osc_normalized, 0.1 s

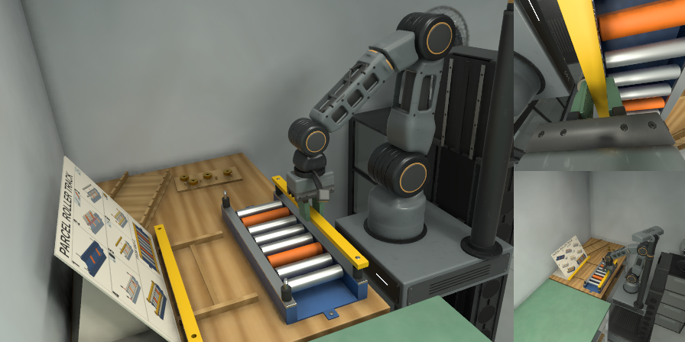R 300 2 90, -1 0 -100, 100 0 -1, 23. Base. Camera 691 813 616, -28 -86 -42, -94 34 -8

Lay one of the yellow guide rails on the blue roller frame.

[0.001, 0.001, -0.022, 0.000, 0.000, 0.000, 1.00, 0.000, 0.000, 0.000]
